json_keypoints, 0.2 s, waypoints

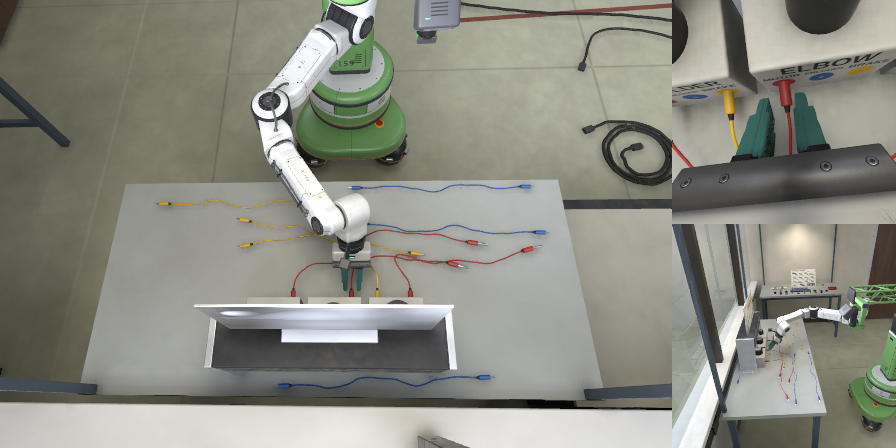R 1036 -15 75, 58 0 -81, 0 -100 0, 24. Base. Camera 1330 -15 1181, -39 -3 -92, 1 100 -4
{"arm": {"points": [966.2, -14.5, 172.6, 1035.9, 7.2, 74.8, 1035.7, -37.1, 74.9]}, "base": [0.0, 0.0, 0.000]}

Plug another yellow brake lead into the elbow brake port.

{"arm": {"points": [934.4, -3.5, 189.2, 989.9, 43.6, 91.3, 1007.0, 2.7, 91.3]}, "base": [-0.1, -0.1, 0.000]}
